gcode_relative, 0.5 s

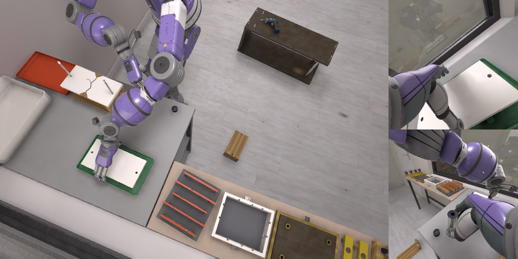R 300 270 946, -37 38 -85, 72 70 0, 17, tips 15 31 124, 22 63 126, 4 62 125, -12 58 122. L 651 361 819, 0 0 -100, -94 -34 0, 96, tips 15 34 108, 21 -128 109, 4 -129 110, -12 -129 106. Base. Camera 557 739 1721, -28 -22 -94, -68 73 3

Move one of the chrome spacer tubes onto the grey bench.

T1 G91 G1 X-1.1 Y1.2 Z-100.4 A0.0 B0.0 C0.2 S2.1
